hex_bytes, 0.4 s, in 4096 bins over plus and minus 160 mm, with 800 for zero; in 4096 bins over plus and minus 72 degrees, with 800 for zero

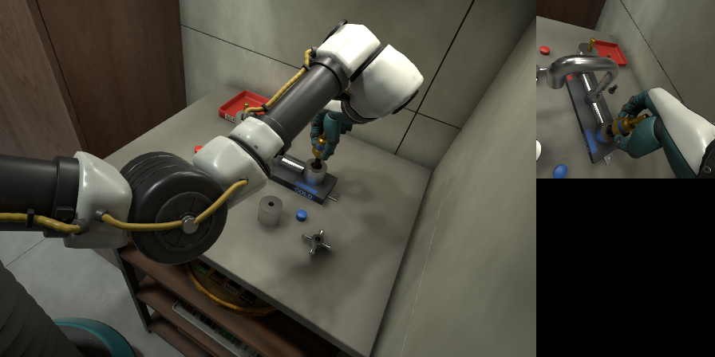R 151 390 496, 0 100 0, -13 0 99, 26, tips 15 26 124, 24 67 125, 6 67 126, -10 43 56, -22 42 51. Base. Camera 500, 8 70 71, 99 -11 0

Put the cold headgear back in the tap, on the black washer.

7F68048438008027F0E26800800800800800800800800800800800800800800800800800800
